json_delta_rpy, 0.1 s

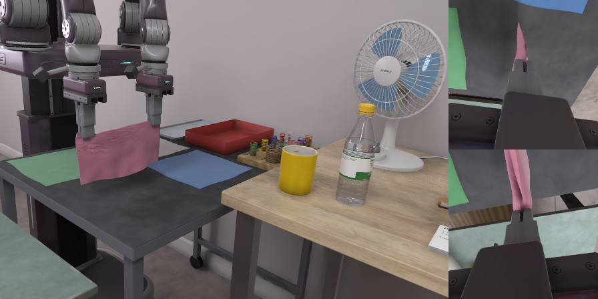R 394 -227 178, 0 0 -100, 100 -1 0, 2. L 398 -27 179, 1 -1 -100, 100 -2 1, 2. Base. Camera 1158 -701 421, -58 76 -30, 78 62 7

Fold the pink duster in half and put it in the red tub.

{"right": {"position": {"x": 0.2, "y": 0.5, "z": 0.5}, "rotation": {"roll": -0.4, "pitch": -0.1, "yaw": 0.0}, "grip": 0.01}, "left": {"position": {"x": -0.2, "y": -0.2, "z": 0.9}, "grip": 0.00}}
